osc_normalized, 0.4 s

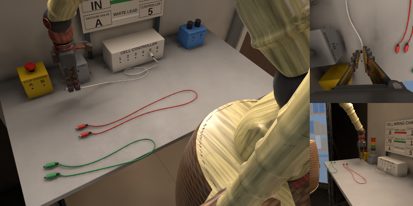R 674 272 74, 0 1 -100, -99 12 0, 13. Base. Camera -58 388 729, 56 -39 -73, -51 -86 7

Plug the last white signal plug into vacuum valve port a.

[-0.022, -0.576, 0.061, -0.001, 0.001, -0.315, 1.00, 0.000, 0.000, 0.000]
